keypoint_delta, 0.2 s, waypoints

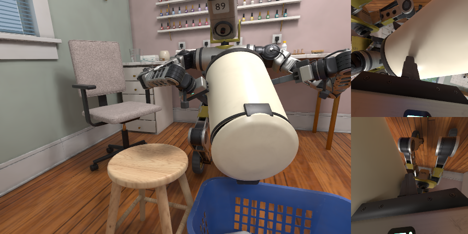R 125 166 828, 61 58 53, -79 44 43, 0. L 368 88 750, -72 30 63, -67 -3 -74, 0. Camera 790, -1 27 96, 100 4 0

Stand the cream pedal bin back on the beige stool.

R514487499503503493503506491 L487494512498505493498508493
